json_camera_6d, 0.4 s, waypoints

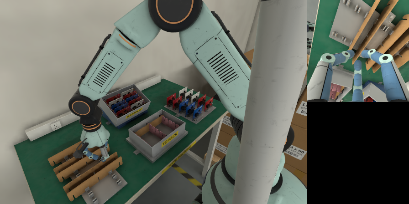R -200 203 636, 0 83 56, -70 -40 59, 20, tips 0 -18 146, 15 9 147, -15 9 147. Base. Camera 627, -1 -84 -54
{"arm": {"position": [-0.200, 0.203, 0.636], "rotation": [-0.719, 0.394, -0.573, -0.695, -0.405, 0.594], "gripper": 0.020, "thumb": [0.000, -0.018, 0.146], "index": [0.015, 0.009, 0.147], "middle": [-0.015, 0.009, 0.147]}, "base": [0.000, 0.000, 0.000]}

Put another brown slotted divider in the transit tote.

{"arm": {"position": [-0.238, 0.247, 0.597], "rotation": [-0.721, 0.388, -0.575, -0.693, -0.396, 0.602], "gripper": 0.019, "thumb": [0.000, -0.018, 0.146], "index": [0.015, 0.009, 0.146], "middle": [-0.015, 0.009, 0.147]}, "base": [0.000, 0.000, 0.000]}
